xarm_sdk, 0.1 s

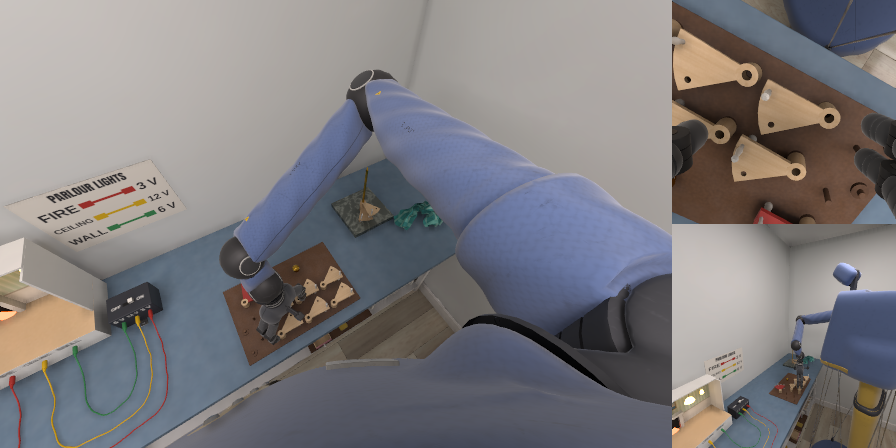R 398 67 108, 3 -5 -100, -65 76 -5, 118, tips 0 -71 176, 15 69 178, -15 69 178. Base. Head -14 54. Camera 128 -19 934, 56 -14 -81, -25 -97 0
arm.set_servo_cartesian([398.3, 66.6, 108.1, -177.1, -0.6, -139.2])
arm.set_gripper_position(657)
arm.move_thumb(0.0, -71.0, 176.2)
arm.move_index(15.2, 69.4, 177.9)
arm.move_middle(-15.2, 69.1, 177.8)
base.move(0.0, 0.0, 0.0)
head.move(-14.4, 54.3)

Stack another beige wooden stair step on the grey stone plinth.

arm.set_servo_cartesian([392.8, 72.0, 105.7, -177.5, -0.4, -138.0])
arm.set_gripper_position(659)
arm.move_thumb(0.0, -71.6, 176.6)
arm.move_index(15.2, 70.0, 177.5)
arm.move_middle(-15.2, 69.4, 177.8)
